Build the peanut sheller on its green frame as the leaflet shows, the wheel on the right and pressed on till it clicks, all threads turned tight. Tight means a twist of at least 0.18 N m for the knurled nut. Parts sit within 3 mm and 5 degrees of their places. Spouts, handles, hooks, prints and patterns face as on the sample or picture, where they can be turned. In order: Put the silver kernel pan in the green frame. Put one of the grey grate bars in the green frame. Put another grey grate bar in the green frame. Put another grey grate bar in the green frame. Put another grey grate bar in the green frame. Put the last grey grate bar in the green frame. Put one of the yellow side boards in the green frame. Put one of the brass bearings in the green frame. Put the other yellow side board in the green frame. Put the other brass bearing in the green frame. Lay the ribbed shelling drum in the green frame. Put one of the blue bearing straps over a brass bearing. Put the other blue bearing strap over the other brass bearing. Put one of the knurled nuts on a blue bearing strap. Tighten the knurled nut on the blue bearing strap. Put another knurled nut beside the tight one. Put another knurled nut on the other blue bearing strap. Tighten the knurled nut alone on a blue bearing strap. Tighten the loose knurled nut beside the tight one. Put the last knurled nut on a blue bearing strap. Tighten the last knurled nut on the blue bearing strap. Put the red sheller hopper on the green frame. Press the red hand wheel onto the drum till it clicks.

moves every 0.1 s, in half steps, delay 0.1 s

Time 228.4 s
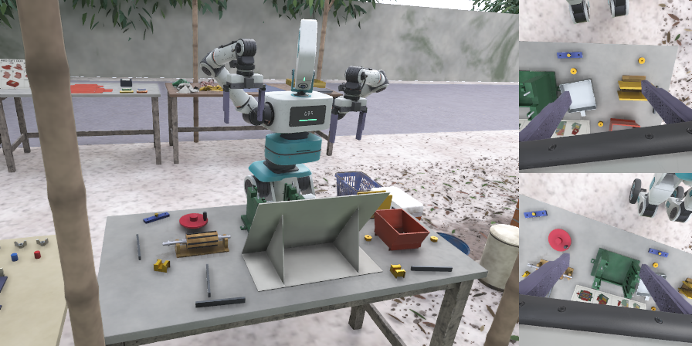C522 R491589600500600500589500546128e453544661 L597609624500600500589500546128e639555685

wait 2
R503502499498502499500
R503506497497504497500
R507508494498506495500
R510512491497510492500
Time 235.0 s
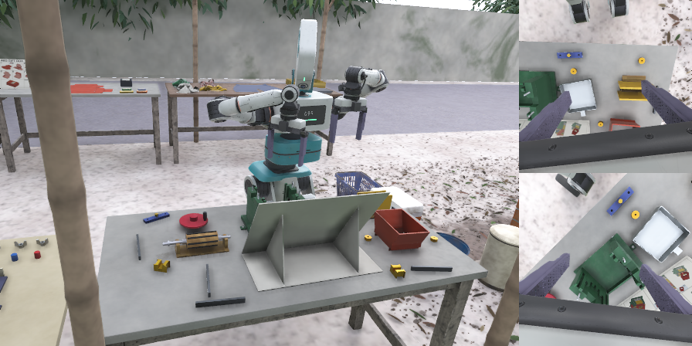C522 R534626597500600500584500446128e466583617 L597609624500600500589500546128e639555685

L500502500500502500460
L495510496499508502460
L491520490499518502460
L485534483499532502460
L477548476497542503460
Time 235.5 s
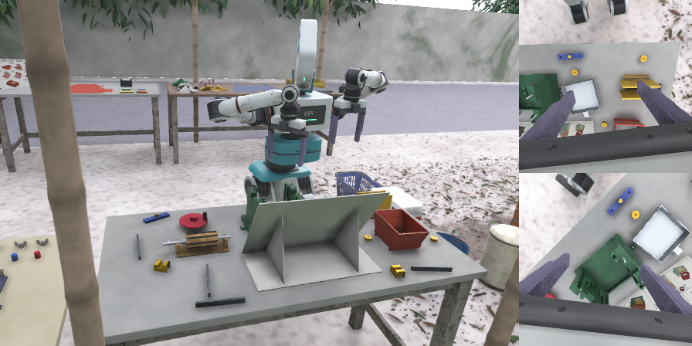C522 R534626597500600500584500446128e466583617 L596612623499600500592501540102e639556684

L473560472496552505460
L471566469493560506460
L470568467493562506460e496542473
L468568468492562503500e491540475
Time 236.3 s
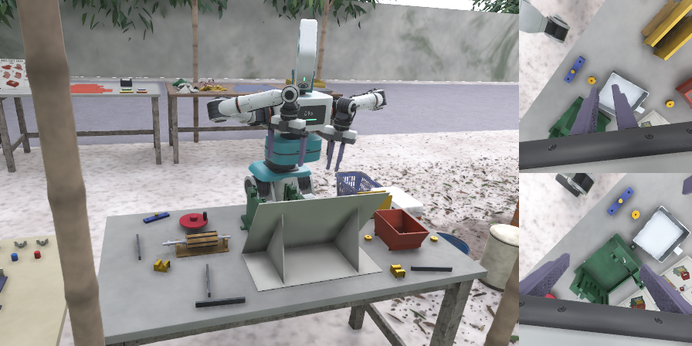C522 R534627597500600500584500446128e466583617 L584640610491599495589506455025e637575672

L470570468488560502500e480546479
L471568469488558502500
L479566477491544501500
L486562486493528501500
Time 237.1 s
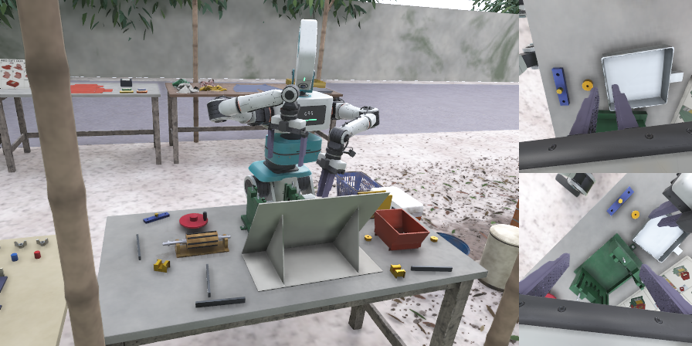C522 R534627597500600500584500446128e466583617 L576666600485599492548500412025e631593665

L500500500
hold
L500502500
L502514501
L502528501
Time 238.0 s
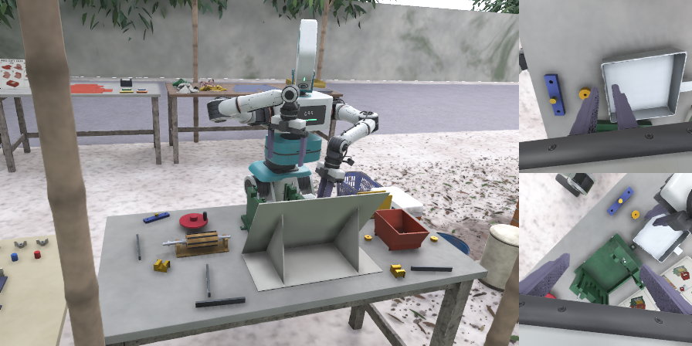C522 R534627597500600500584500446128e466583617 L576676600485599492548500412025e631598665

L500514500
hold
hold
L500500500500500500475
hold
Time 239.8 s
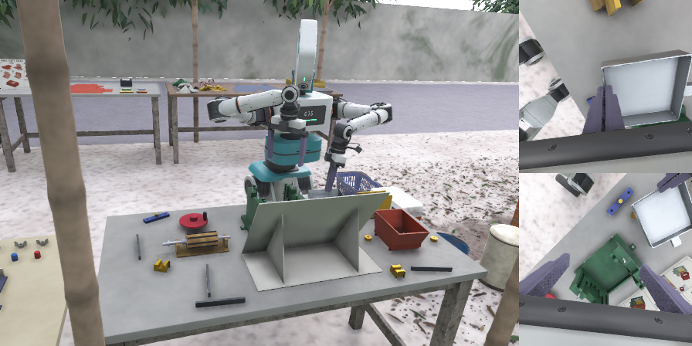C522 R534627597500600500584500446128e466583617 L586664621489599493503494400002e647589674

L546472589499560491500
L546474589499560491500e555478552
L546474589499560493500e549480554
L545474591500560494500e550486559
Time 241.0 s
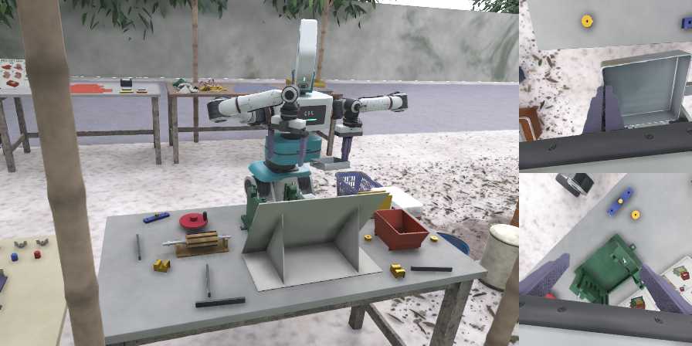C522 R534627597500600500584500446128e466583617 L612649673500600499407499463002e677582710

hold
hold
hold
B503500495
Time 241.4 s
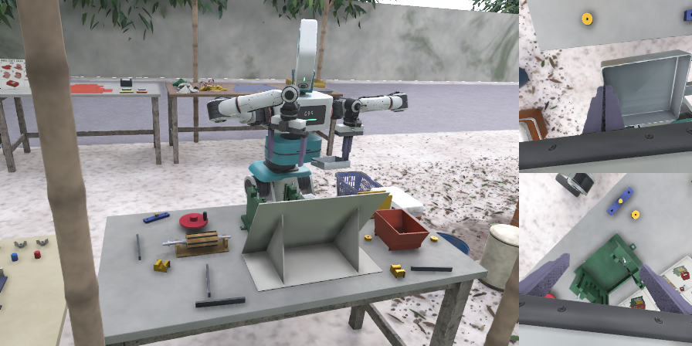C522 R534627597500600500584500446128e466583617 L613649674501600500406501466002e677582711

B510500482
R498502499 B519499465
R497502497500500500500 B527499450
L497500497 B531499442
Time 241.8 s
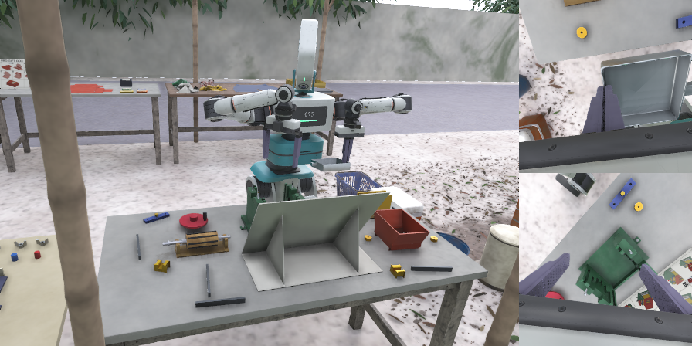C522 R527626594500600500580500439128e462583618 L611649664500600500404500473002e678582700

B531498443
L498498499499500502500 B527498451
L499498502 B519499464
B509500482
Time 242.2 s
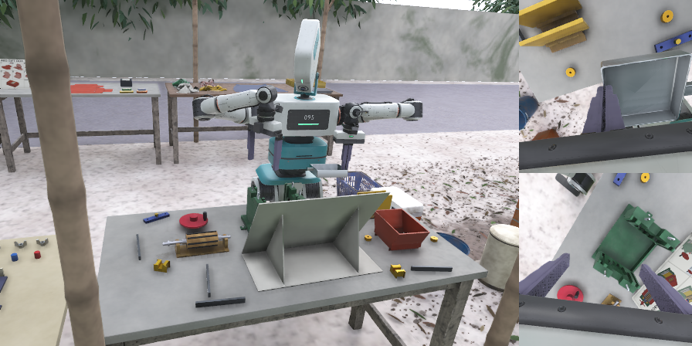C522 R511627586500600500569500427128e450583622 L605649642500600500401500489002e678582666

B502500493
R503498503 L501498503 B500500490
B501500480
R498502499 B503500469
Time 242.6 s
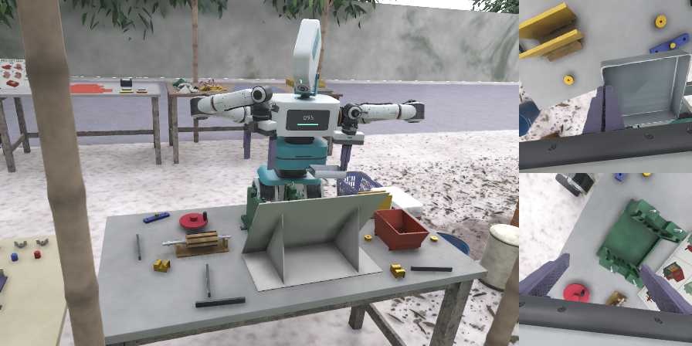C522 R507626587500600500566500424128e447583624 L603649639500600500400500493002e677583658

B504500460
B505500452
L498498499 B505500444
R497500501 B506500437
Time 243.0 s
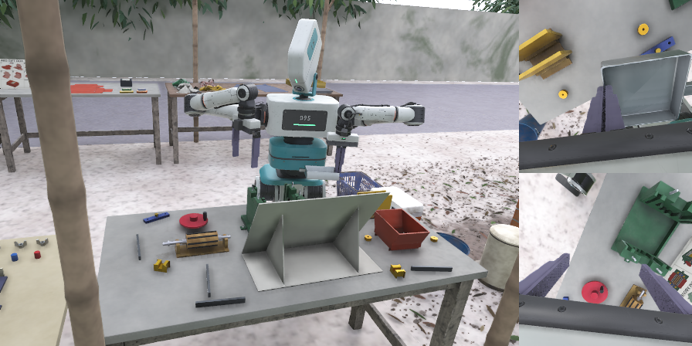C522 R492627593500600500555500416128e438583636 L595649632500600500400500506002e671583643

B506500432
B507499428
B507499424
L498500499 B507499422
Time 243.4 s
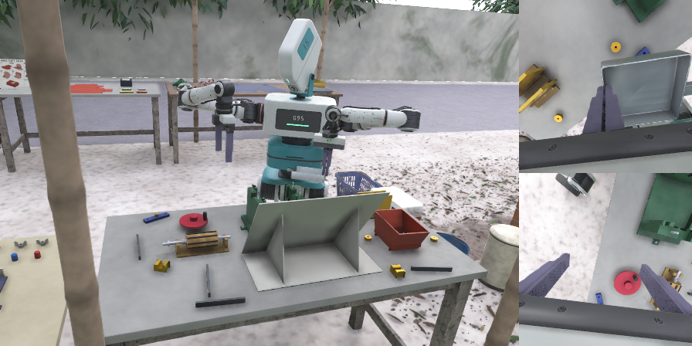C522 R469627606500600500536500407128e427583659 L578649622500600500404500528002e655582617

B507500422
B507500423
B507500425
B506499428
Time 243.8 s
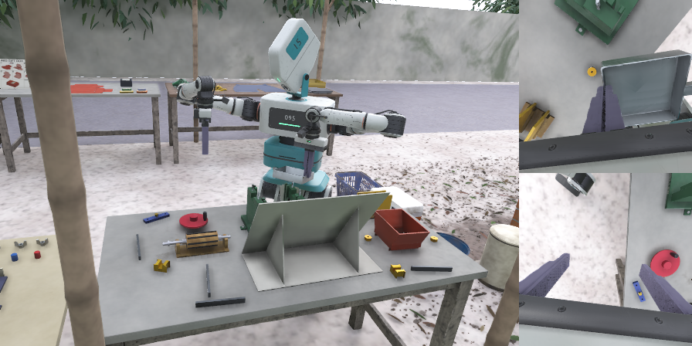C522 R449627627500600500512500401128e420583688 L558649615500600500413500550002e632582592

B506499433
B506500438
B505500445
B504500452
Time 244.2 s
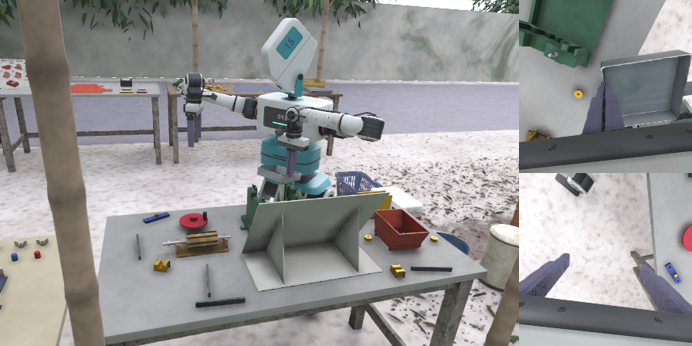C522 R435627647500600500492500400128e420583714 L540649614500600500426500567002e606582575

R500500500 L502498501 B504500461
R501500498 B503500470
B502500479
B501500489
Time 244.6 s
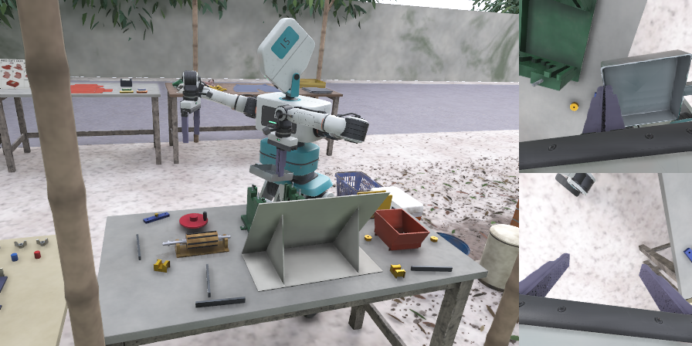C522 R430627659500600500480500402128e423583729 L530649615500600500434500575002e590582568

R501498498 L502500501
hold
R500500500
hold
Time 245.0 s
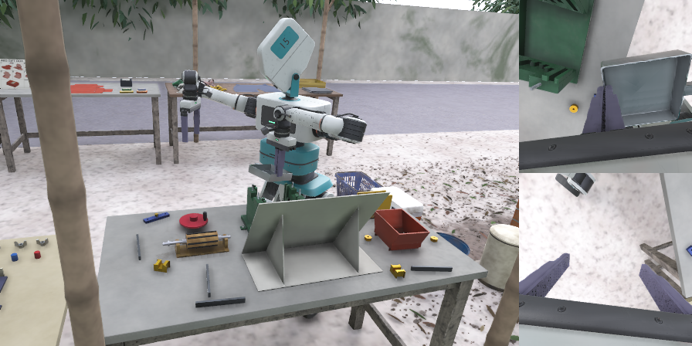C522 R430626660500600500479500402128e423583731 L530649615500600500434500575002e588583567

hold
hold
L492492488501506498500
L482484475502514494500
L470476462506522491500
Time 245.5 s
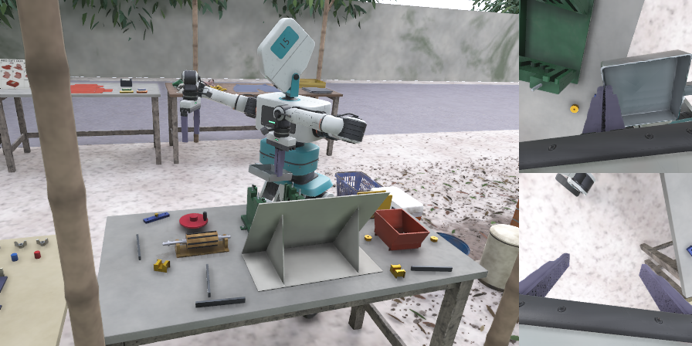C522 R430627660500600500479500402128e423583731 L529648614501600500436500577002e588583567

L458468449506530490500
L450466437507538488500
L446476431508540486500e450498506
L459522447506532490500e458516503
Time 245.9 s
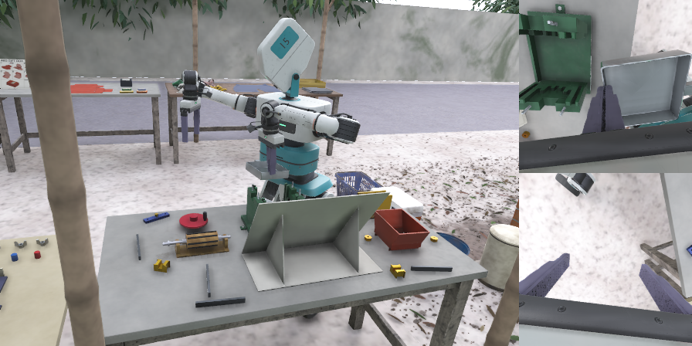C522 R430627660500600500479500402128e423583731 L521642602510599504455501589002e581583568

L476572469504520495500e475536497
L491600484e490548494
L497604497e496548494
L499592502e500540496
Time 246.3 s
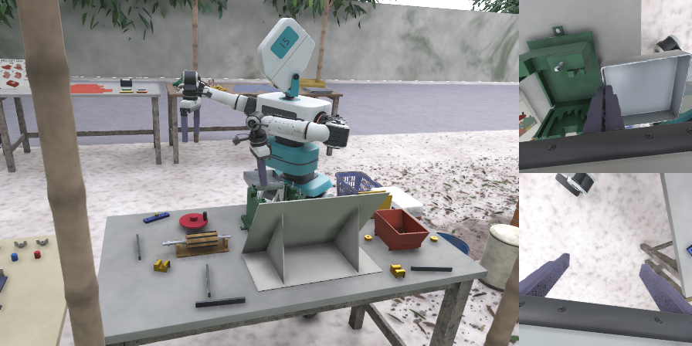C522 R430627660500600500479500402128e423583731 L515654594517598505470500595002e574590567

L500576500
L500554500
L502534501
L499516502
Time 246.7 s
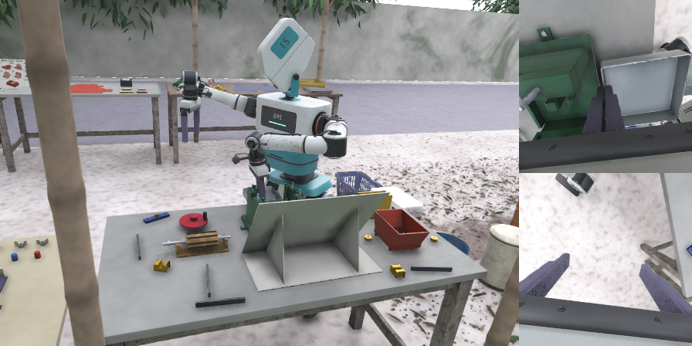C522 R430627660500600500479500402128e423583731 L514672594517598505470500595002e574598566

L500504500
hold
hold
L502496490
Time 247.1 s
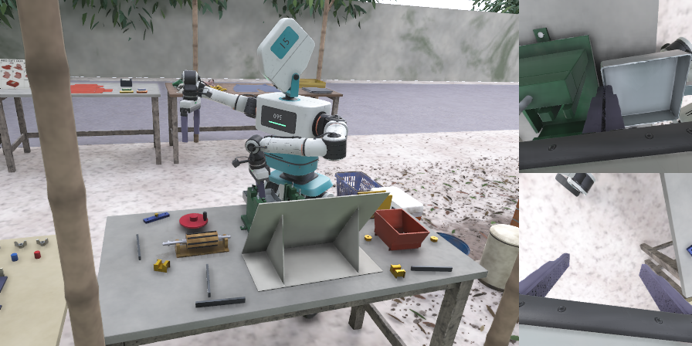C522 R430627660500600500479500402128e423583731 L514674594516599505470500595002e574599566

L504494478502502501500
L506494474
L507498477500500500500
L506498481
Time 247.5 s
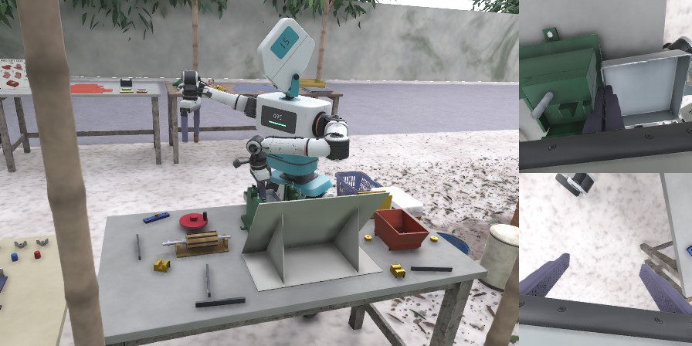C522 R430627660500600500479500402128e423583731 L516674590516599506471499596002e576599566

L505498483
hold
L501500498
L500500500
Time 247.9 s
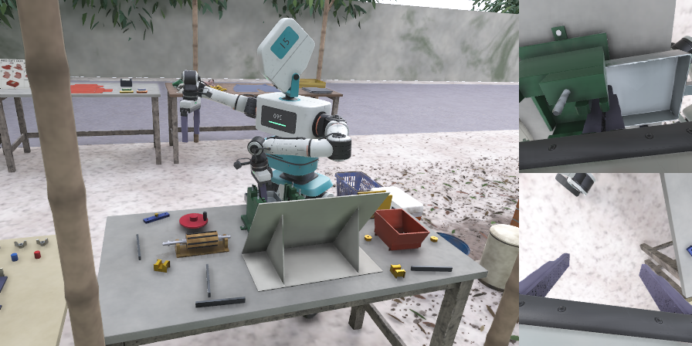C522 R430627660500600500479500402128e423583731 L516673587516599505471500596002e578599566

hold
L501500498
L503498486
L507498471
L515498452
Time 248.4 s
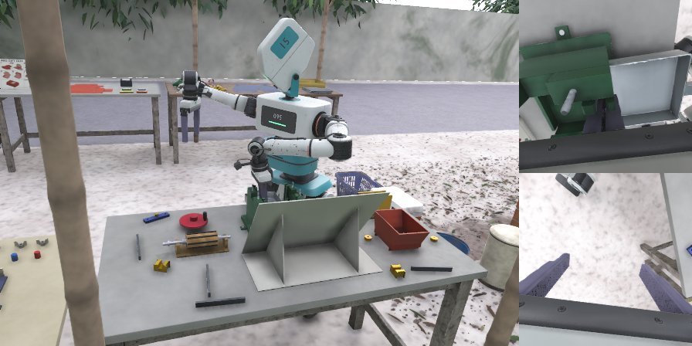C522 R430627660500600500479500402128e423583731 L517673584516599505471500596002e579599566

L518500438e531492497
L520500433
L519498430
L519498432
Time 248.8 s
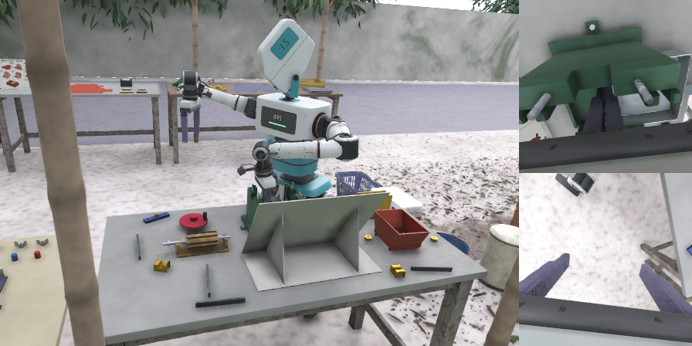C522 R429627660500600500479500402128e423584731 L521674571516599506471499596002e584598565

L520500435
L517500447
L512500460
L508502475
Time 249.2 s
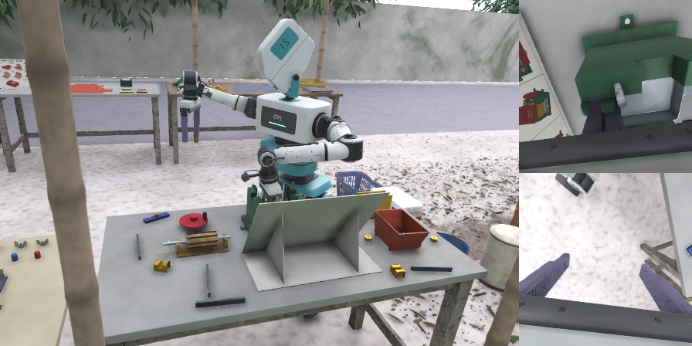C522 R430627660500600500479500402128e423584731 L525674558516599506471499596002e588599565

L504506484
L501506492
hold
hold
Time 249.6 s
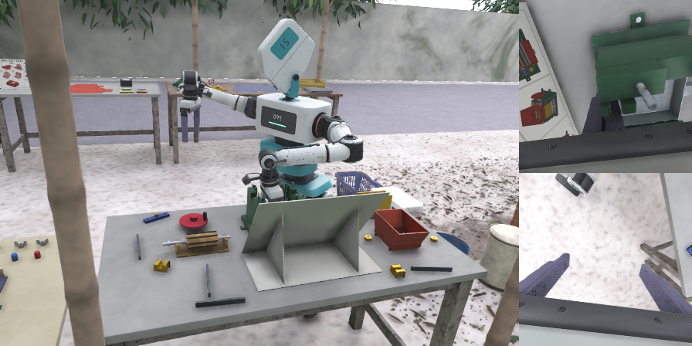C522 R430627660500600500479500402128e423584731 L526675554516599506471499596002e589600565

L500500500500500500514
hold
hold
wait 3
L500496500
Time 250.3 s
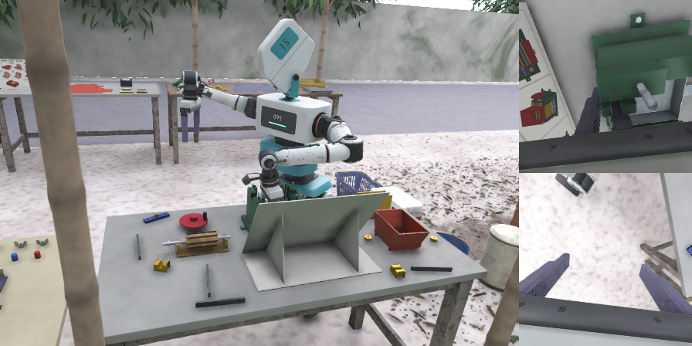C522 R430627660500600500479500402128e423584731 L526675554516599506471499596016e589600565

L500484500
L500468500
L499454502e502478501
L502444501498498499500e504472501
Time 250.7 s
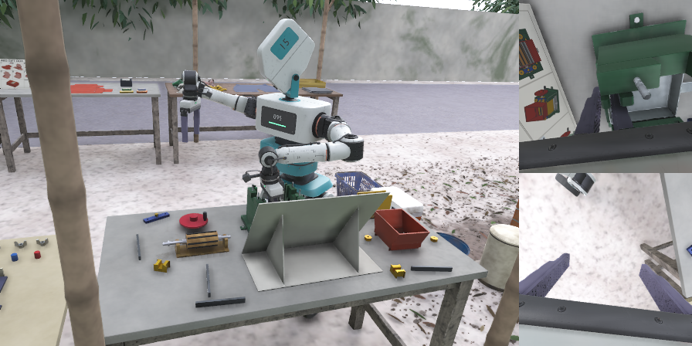C522 R430627660500600500479500402128e423584731 L526671554516599505471499596016e589598565

L504434500497486501500e506468502
L510432497496472500500
L513448494494456500500
L517470494491442501500
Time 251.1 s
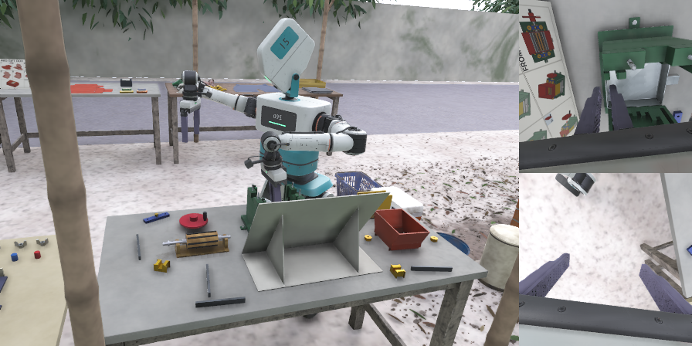C522 R430627660500600500479500402128e423584731 L527657554515599505460502592016e591592566

L520486493489434500500
L520494493489434500500
L518496492491434501500e523492503
L518496492491434501500
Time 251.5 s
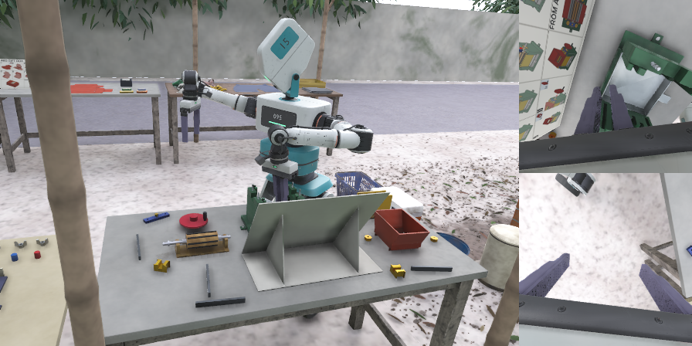C522 R430627660500600500479500402128e423584731 L532653553513599504423507563016e596591566

L520496493491434501500
L520496493493434501500
L520496493493434501500
L519496495493434501500
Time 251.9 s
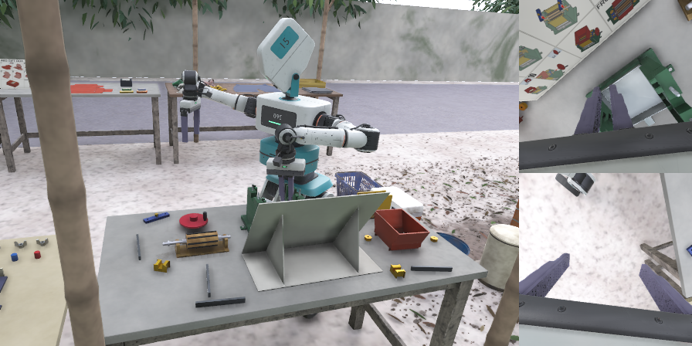C522 R430627660500600500479500402128e423583731 L536652551510599503402509516016e602590567

L517494494493434501500e526496506
L518494492495434502500e527496507
L520496493495434502500e527500507
L520498493495434502500e523498507
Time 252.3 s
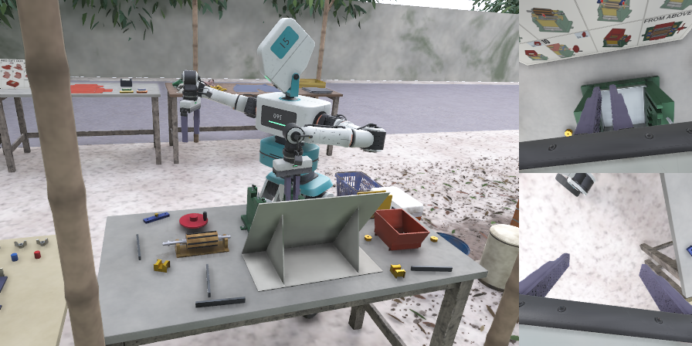C522 R430627660500600500479500402128e423583731 L540651550506600502406507465016e608590568

L520496493495434502500
L519494495497434503500
L518494492497434503500
L518496492497436503500
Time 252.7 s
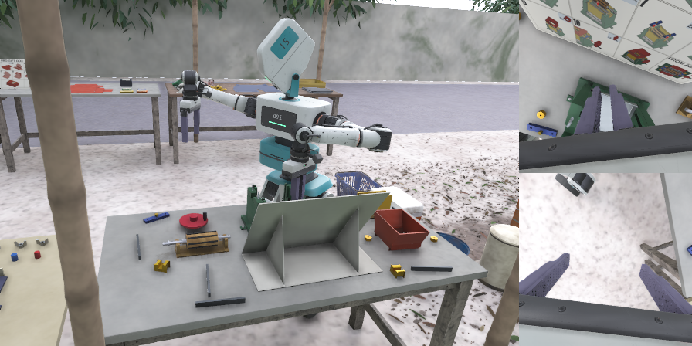C522 R430627660500600500479500402128e423584731 L545650549503600501435503424016e614590570

L517498494499442504500
L515498495499450502500
L510498496500464500500
L505498498500478500500
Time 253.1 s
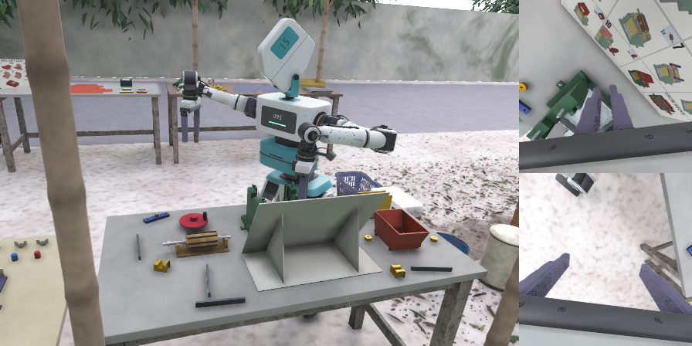C522 R430627660500600500479500402128e423583731 L548649547501600500475500403016e618592572

L503498499500488500500
L502500501
hold
hold
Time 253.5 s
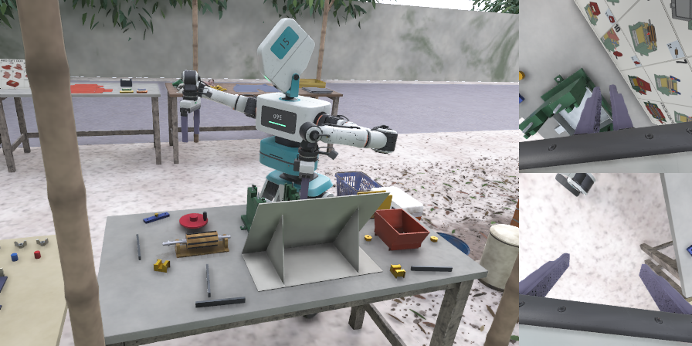C522 R430627660500600500479500402128e423583731 L549649547500600500486500401016e619592572

B500500501
B500500511
B500500528
R501500498 L503500499 B500500544
R501500496 B500500552
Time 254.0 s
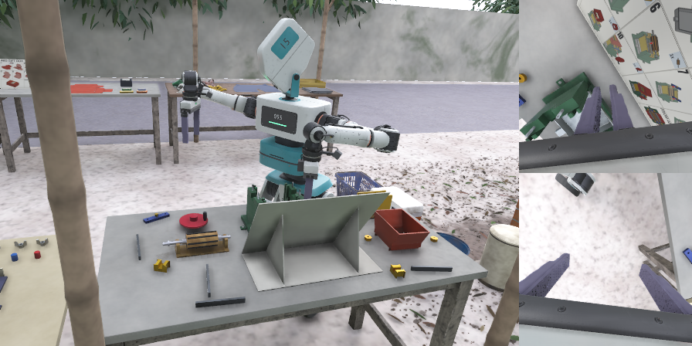C522 R431627656500600500483500401128e422584726 L555649547501600500490500401016e624592575

L503500499 B500500550
R500500500 B500500538
B500500519
R499500502 L497500501
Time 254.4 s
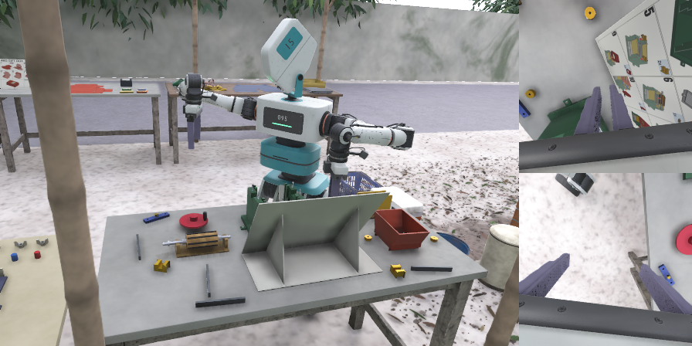C522 R438627638500600500498500400128e418583706 L577649549500600500504500400016e640592587

R499500504 L496500500
hold
hold
hold
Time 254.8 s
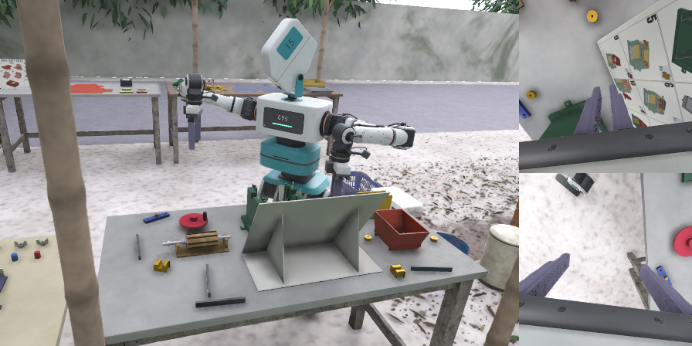C522 R438627638500600500498500400128e418584706 L577649549500600500505500400016e641592587

L513498499500500500509
L531496497501500498500
L552492495500500496500
L568490491500500496500
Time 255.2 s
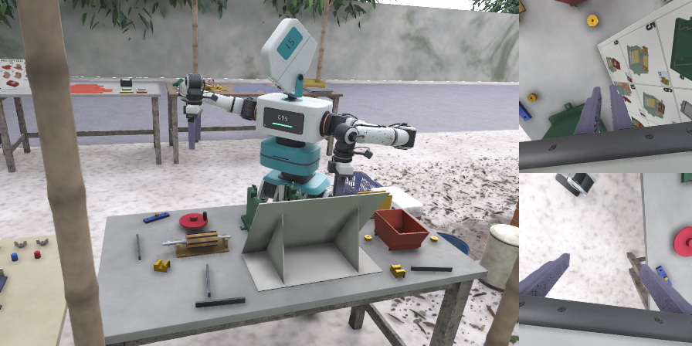C522 R438627638500600500498500400128e418584706 L580648549501600501505501400020e642592588

L585488487500500496500
L594488480500500494500
L596490476501500492500
L597492472501500492500
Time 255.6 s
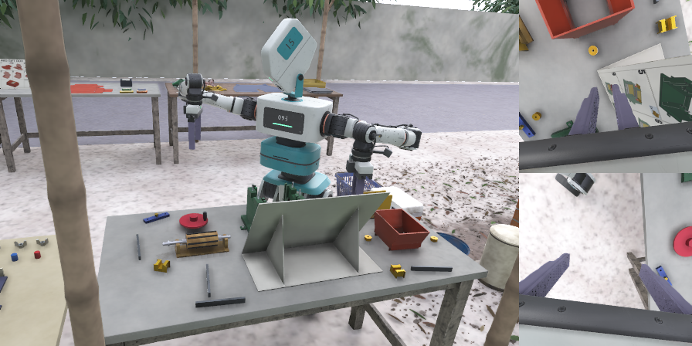C522 R438626638500600500498500400128e418584706 L599646546505600501505500400025e650595594

L596500465499500493500
L594508460499500493500
L589518456499500491500
L584526452499500491500
